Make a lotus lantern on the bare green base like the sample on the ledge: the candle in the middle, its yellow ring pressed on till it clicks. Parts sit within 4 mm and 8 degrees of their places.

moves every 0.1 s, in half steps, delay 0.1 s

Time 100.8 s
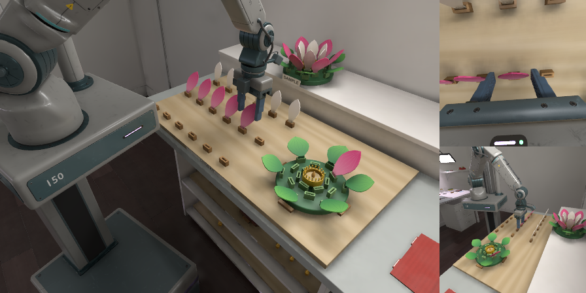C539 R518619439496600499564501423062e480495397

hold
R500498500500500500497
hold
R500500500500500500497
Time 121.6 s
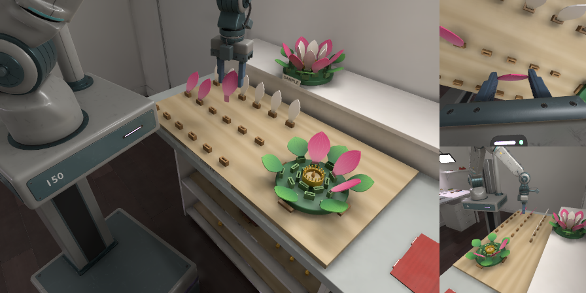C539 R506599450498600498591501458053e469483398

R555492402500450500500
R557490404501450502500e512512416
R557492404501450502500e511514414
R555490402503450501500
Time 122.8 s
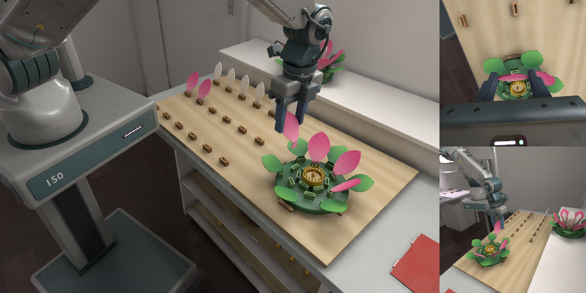C539 R540601393498600501580500560053e476498352

R503546493499486498500
R500530500
R498514501
hold
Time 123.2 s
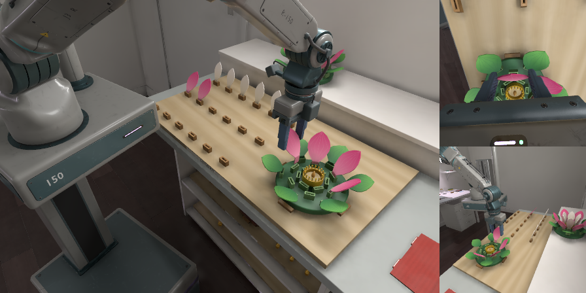C539 R540608392499600501576500565053e478501352

R500500500
hold
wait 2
R498502501502500503500
R498504501505500504500
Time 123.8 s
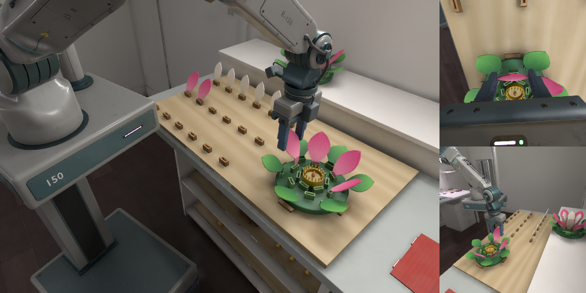C539 R540608392499600501576500565053e478502352

R500508500505500504500
R500510500
R500514500
R500518500
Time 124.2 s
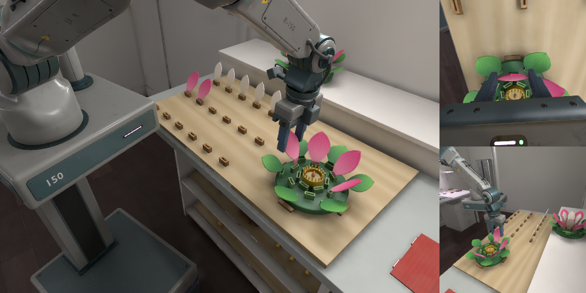C539 R540610392497600504576500565053e479504350

R499522498
R501522497
R500516500
hold
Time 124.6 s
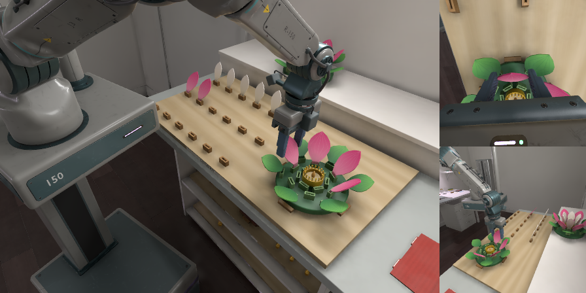C539 R540614392497600503576500565053e480506350

hold
hold
R502500499500500500509
hold
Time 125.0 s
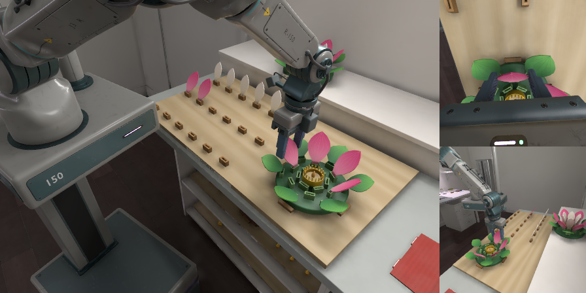C539 R540615392497600503576500565053e481506351

hold
hold
R500490500
R500472500
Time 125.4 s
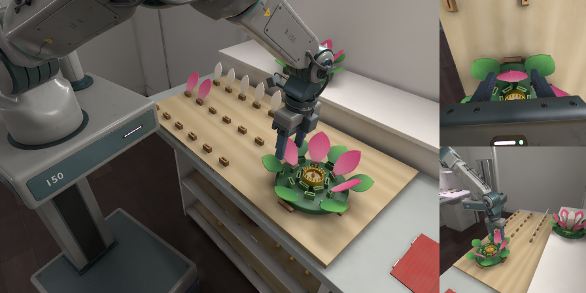C539 R540615392497600503576500565062e481507351

R500458500e486480493
R500452500e484478494
R494458506500504500500e486476500
R487466520500508500500e488474510
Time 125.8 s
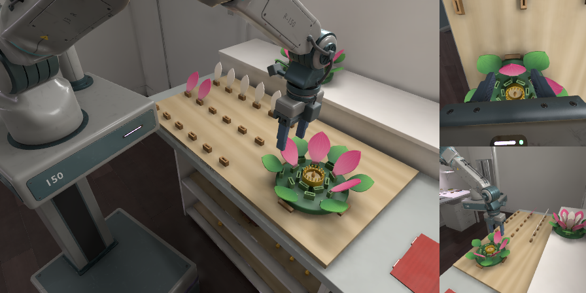C539 R540606392497600504576500565062e478503350

R473478544499518498500e490470525
R458488568497532499500
R447496584497542499500
R443502592497548499500
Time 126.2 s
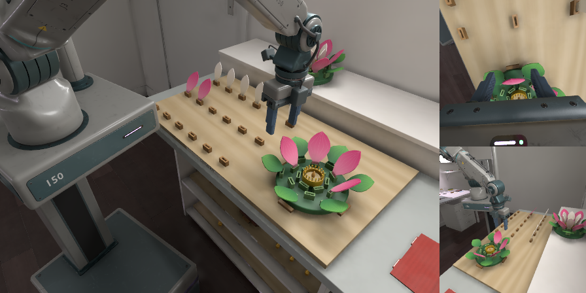C539 R534602402498600503586501551062e476497355

R441504593498548497500
R441504593496548498500
R441502593497548499500
R443502592497550499500
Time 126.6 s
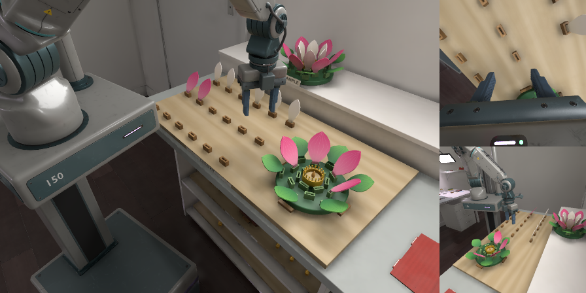C539 R520603424500600501599500515062e474488374

R443504592497548499500
R441504593497548499500
R441504593497548499500
R441502593497548499500
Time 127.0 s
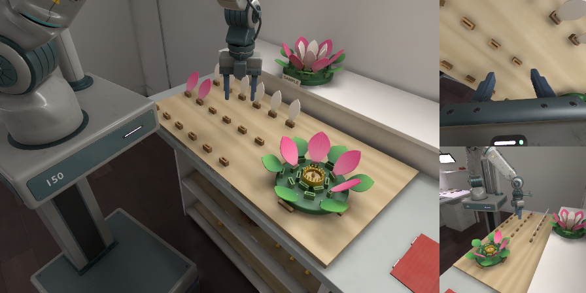C539 R508604443500600499598500480062e472484392

R441504593498548501500
R441504593498550501500
R441504593498550501500
R440504594498548501500
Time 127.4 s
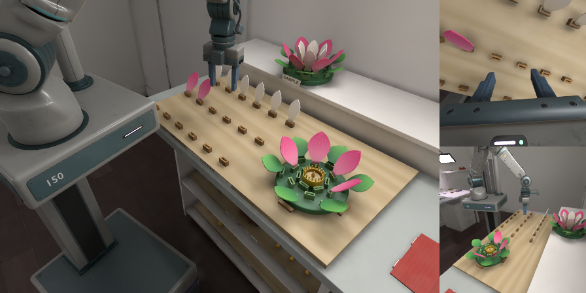C539 R497605460498600498587500451062e469484404

R443506592498546501500
R447510584498542501500
R458514568498532501500
R472520542500518500500
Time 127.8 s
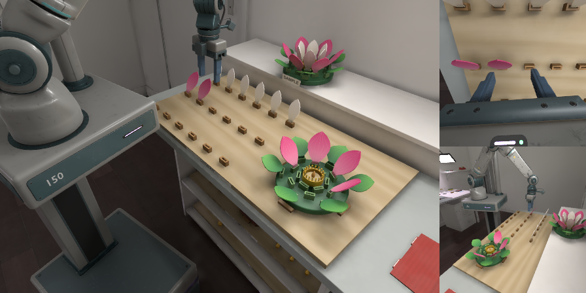C539 R485607480496600497566500425062e464487423

R486518519
hold
hold
R500500500500500500500
hold
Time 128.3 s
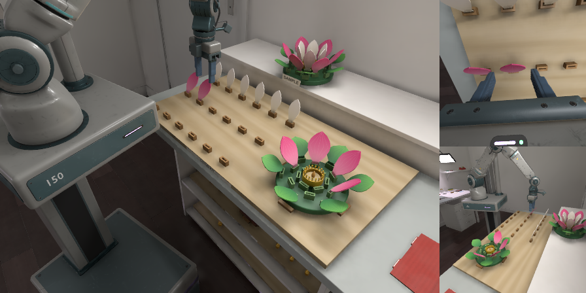C539 R483609482496600497564500423062e463489426

R500508500
R497520499e511512502
R496534498502500499500
R496540498
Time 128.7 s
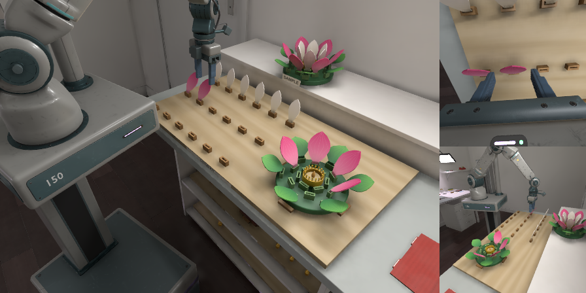C539 R483612483496600497564500423062e464490426

R498536497
R497528499
R499516498
hold
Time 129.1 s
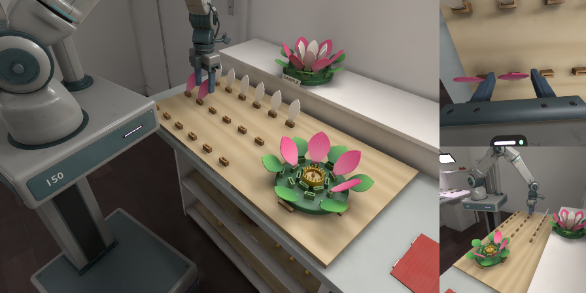C539 R482619482496600498564501423062e466494428

hold
R500500500500500500497
hold
R500500500500500500497
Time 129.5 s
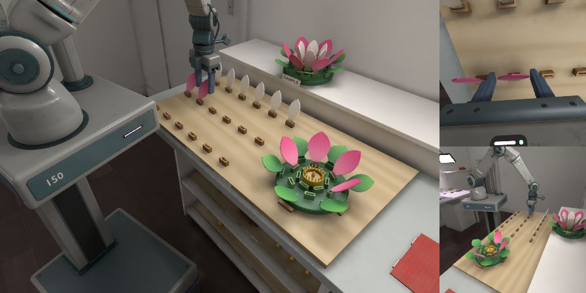C539 R482620482496600498564501423059e466494429

hold
R499500498500500500497
hold
R500500500500500500497
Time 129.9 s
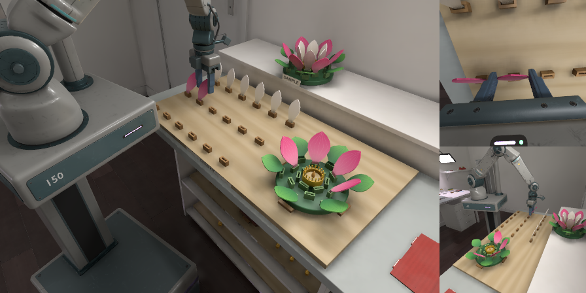C539 R482619482497600498564500423054e466494429

hold
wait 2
R500482500
R502460499
R503434498500510500500
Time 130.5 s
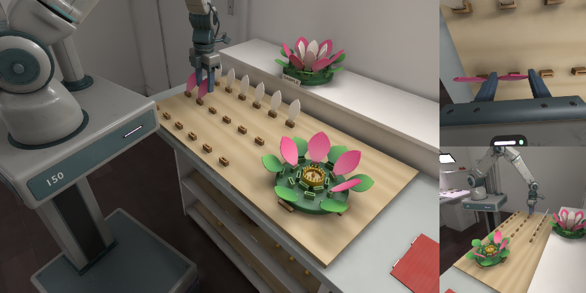C539 R483616482497600498564500423053e466492427

R507418493500524500500
R516408477502538499500
R525406458502550499500
R537424433500556500500
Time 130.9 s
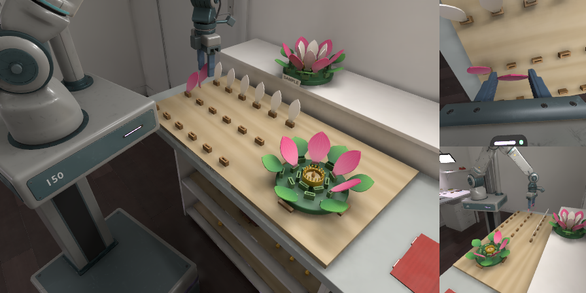C539 R486598478497600499543501410053e459481419

R545448416500558500500
R551474402500558500500
R552490397499558498500
R551500395499556498500
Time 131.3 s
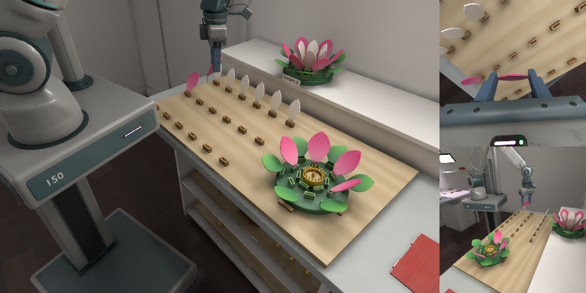C539 R494591461497600501508501400053e456475410

R551504395499556498500
R553504394499556498500
R553502394499558498500
R551502395499558498500
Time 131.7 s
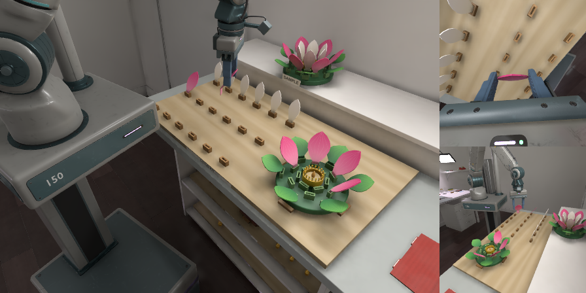C539 R505592440498600501468500405053e455472402

R551502395499556498500
R551502395499556498500
R553502394499556498500
R553502394499556498500
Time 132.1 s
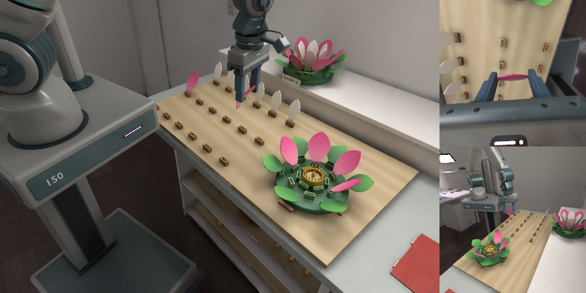C539 R517592415499600501429500429053e458472393

R551502395497556499500
R551504395497558499500
R552504397497558499500
R553502394499556498500
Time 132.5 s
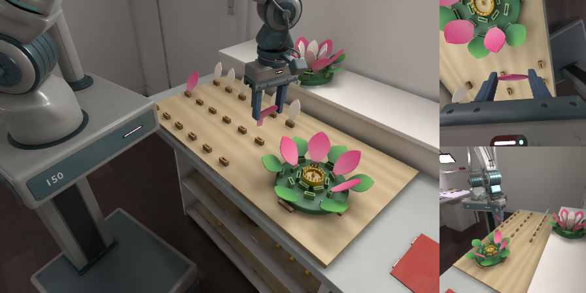C539 R528593394500600500407500464053e463476388

R551502395499556498500
R551506395497556499500
R551512398497556499500
R548528402497556499500e542546466
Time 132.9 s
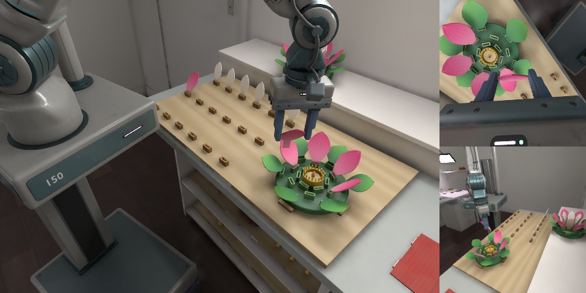C539 R538594375499600500400499498053e468480383

R543544412497554499500
R531556437497540499500
R517556467499524498500
R505544490
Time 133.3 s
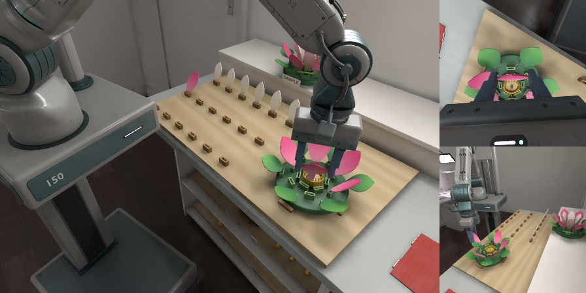C539 R546603359499600499405499531053e477491377

R501530497
R500514500500500500500
hold
R500500500
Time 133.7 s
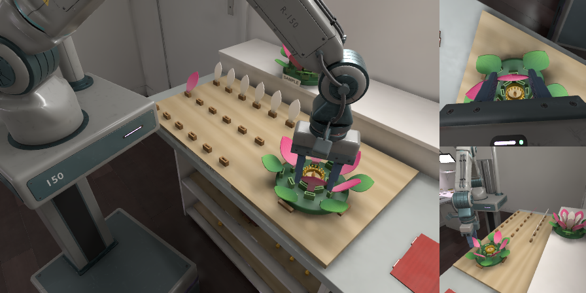C539 R546608358499600499406500534053e480495376

hold
R498502501499500498500
R500506500494500499500
R500510500493500500500
R501518502
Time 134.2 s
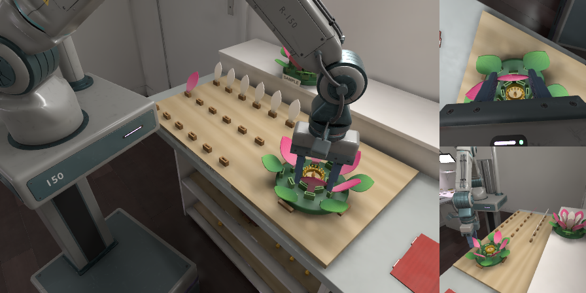C539 R546609358500600497406501534053e481495378

R500522500497500499500
R500524500
R499522503
R499516503
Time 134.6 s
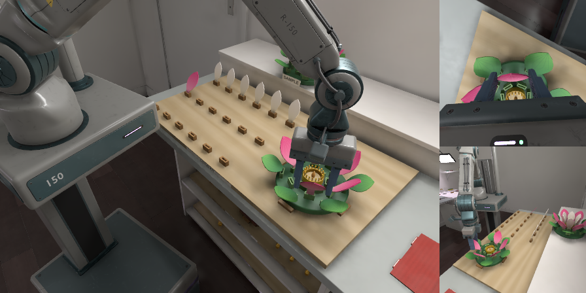C539 R546614358500600495406502534053e482498379

hold
R500502500
hold
R500502500500500500508
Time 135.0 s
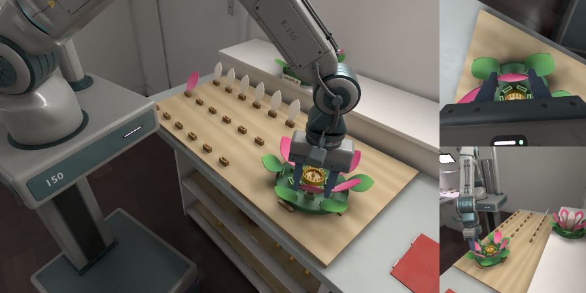C539 R546615358500600495406502534053e483498379

hold
hold
hold
R500496500
R500480500
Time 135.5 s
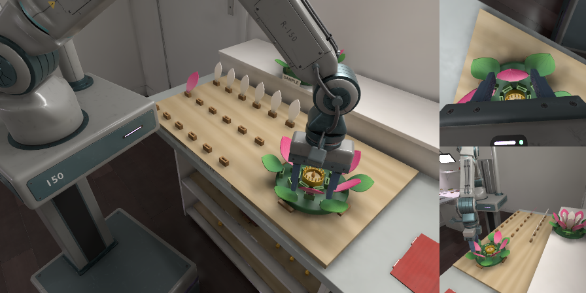C539 R546615359500600495406502534061e483498379

R500464500
R500452500
R499450503
R493450514501494502500
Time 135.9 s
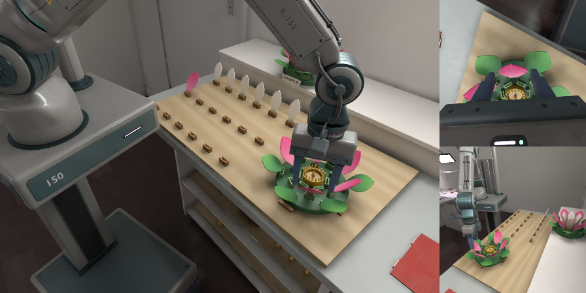C539 R546609359500600495406502534061e480495379

R483454533501484502500
R468470561503468501500
R455486584503454501500
R446498597503446501500
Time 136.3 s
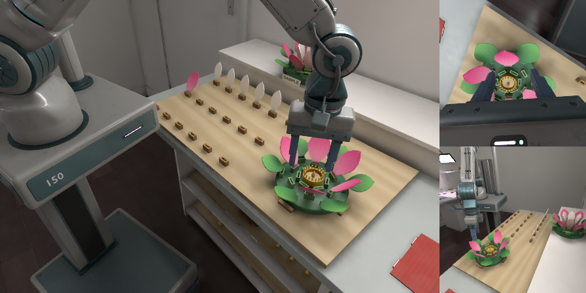C539 R543600365500600496403501523061e475487382

R446504600503444501500
R447506601503444501500
R447506599501444502500
R447504599501446502500
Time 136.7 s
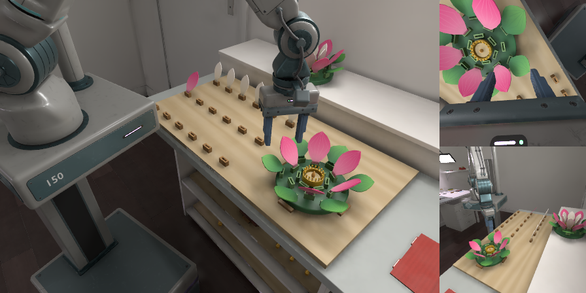C539 R530601388502600498402501479061e467479389

R446504600501446502500
R447504599504446502500
R446506600504444502500
R447506599502446503500
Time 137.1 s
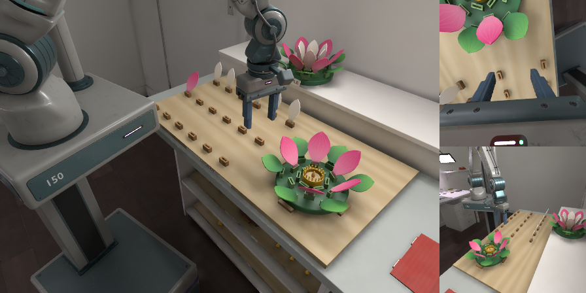C539 R519602409502600499418501443061e462476395

R446504600501446502500
R446504600501446502500
R445504598502444503500
R447506599502444503500
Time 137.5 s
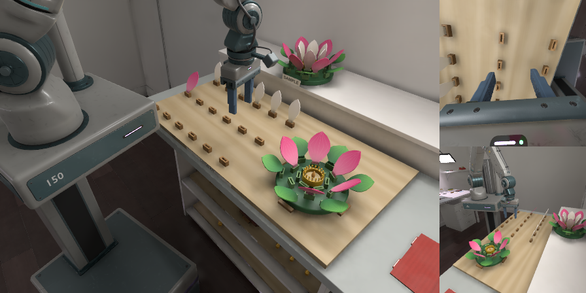C539 R510603427501600500442501419061e460475401

R447506599501446502500e499508532
R446506600501446502500
R446504600499446503500
R446504600499444503500
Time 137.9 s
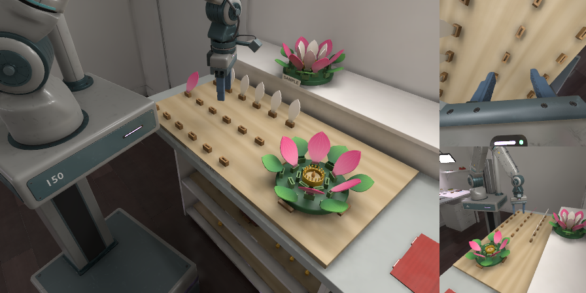C539 R497604450499600501483501401061e459477410

R446504600499444503500
R446504597502446503500
R446506597499446503500
R447506599499446503500
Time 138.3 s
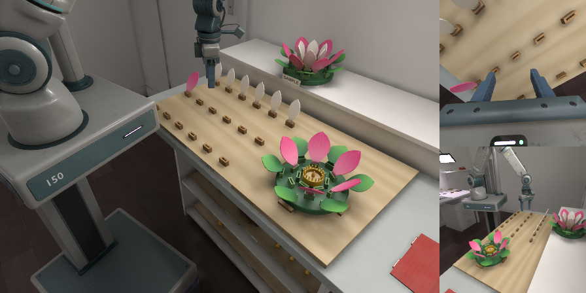C539 R487605468497600500518500402061e459480417

R446506600499446503500
R448506593499448503500
R453510585498454501500
R465518561500472500500
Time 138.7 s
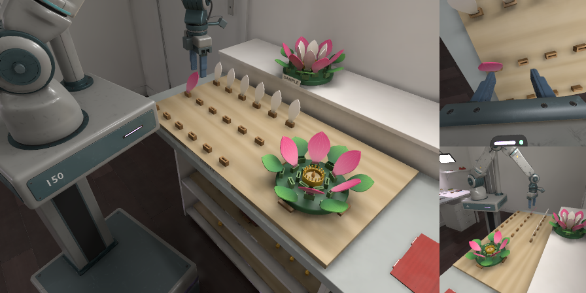C539 R476606488496600498553500415061e459487428

R480524535500488500500
R492516513
hold
hold
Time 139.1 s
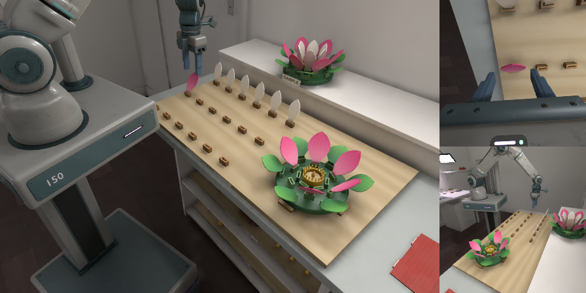C539 R471610497496600497564500423061e459492435

hold
hold
hold
R501514497503500501500
R499530496
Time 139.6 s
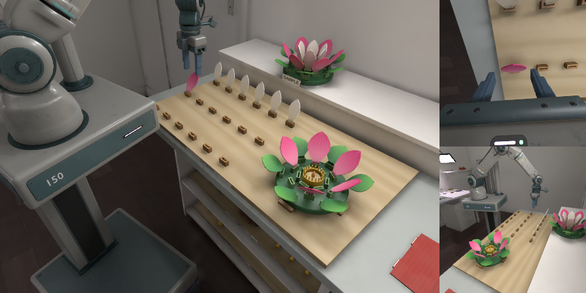C539 R471610497496600497564500423061e459492435

R498540494
R498538497
R499532498
R499524498
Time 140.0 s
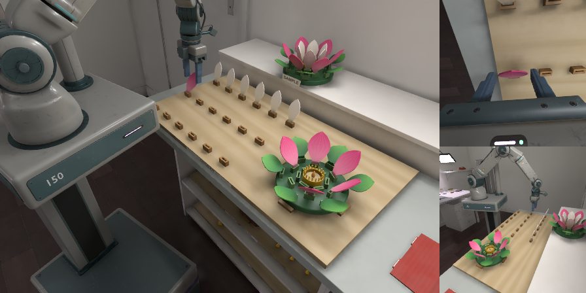C539 R471618496496600498564501423061e461496438

hold
hold
hold
R500500500500500500497
hold
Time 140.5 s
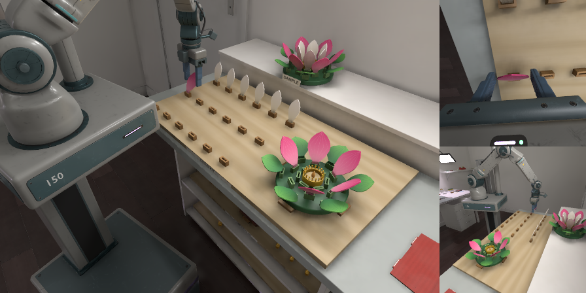C539 R471620496496600498564501423061e461497438

R500500500500500500497
hold
R500500500500500500497
hold
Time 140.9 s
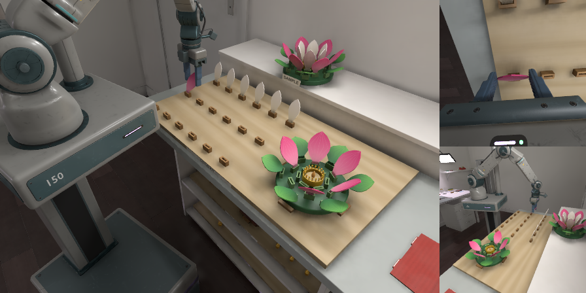C539 R471620496496600498564501423055e461497438

hold
R499500498500500500497
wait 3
R502482499
R502462499500498500500
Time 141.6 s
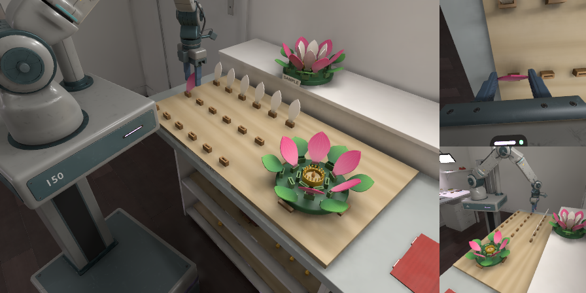C539 R471619496496600498564501423053e461496438

R505440497502492499500
R510430489500480500500
R520428465500464500500
R533438438500452500500
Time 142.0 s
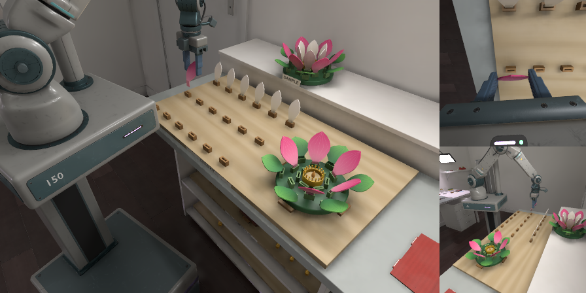C539 R473605493497600498574501433053e460488430

R544460414500446500500
R549482403500442500500e528478415
R552494400501442502500
R552494397501442502500
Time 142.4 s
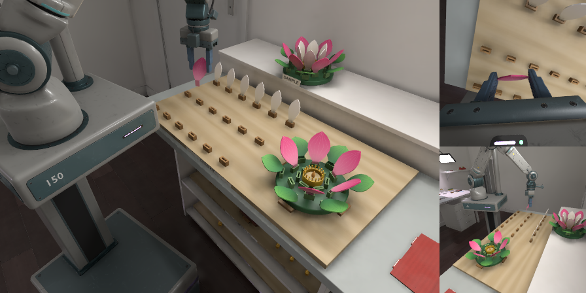C539 R483600474498600498595501467053e464483413

R549492396500442500500
R548494397500442500500
R551494398500442500500
R552494397501442502500
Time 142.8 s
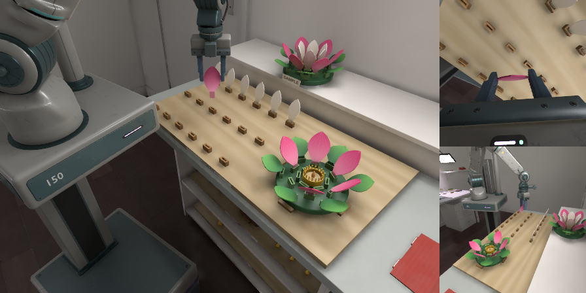C539 R493599453500600498600501509053e467480395

R551494398501442502500
R551494398501442502500
R551494398501440502500
R551494398501440502500
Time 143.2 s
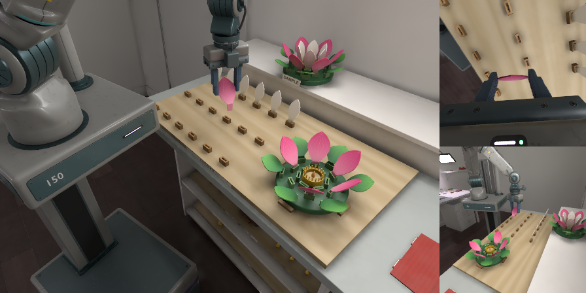C539 R504597432500600499587501548053e468481377

R551494398500442500500
R551494398500442500500
R551494398501442502500e497526411
R551494398501442502500e497532411
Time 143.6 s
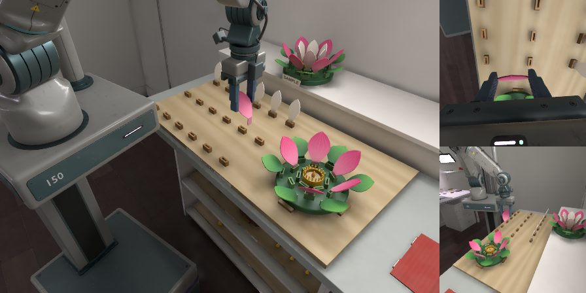C539 R515596411500600499560501580053e467485359

R551494398501442502500
R551494398501440502500
R551496398501440502500
R550500401501442502500
